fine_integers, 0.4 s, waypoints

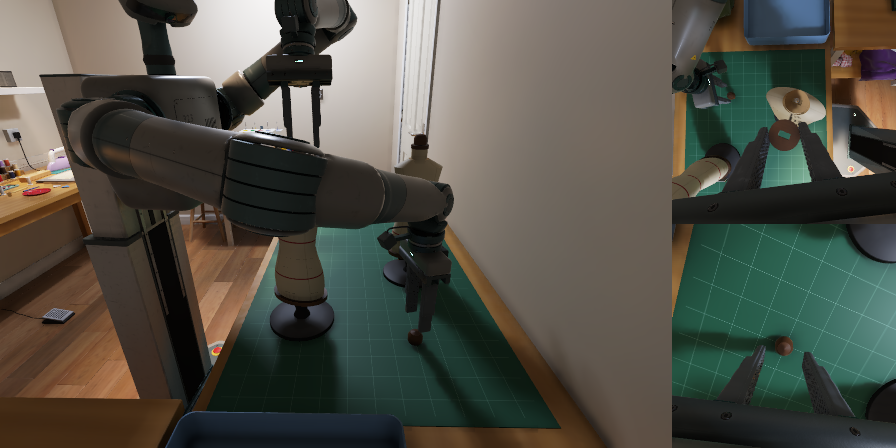R 654 -197 68, 0 -1 -100, -34 94 -1, 54. L 403 -98 413, 6 -28 -96, -97 -23 0, 42. Base. Camera 563 -780 528, -13 91 -40, 99 13 -2
65373,-19670,6769,-5381,30938,-86,5379,40347,-9770,41330,23066,-18228,3367,4241,0,0,0

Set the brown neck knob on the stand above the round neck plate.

65367,-19718,6770,-5380,30937,-100,5379,38957,-15300,42113,23354,-17849,3522,3241,-1,4,-3
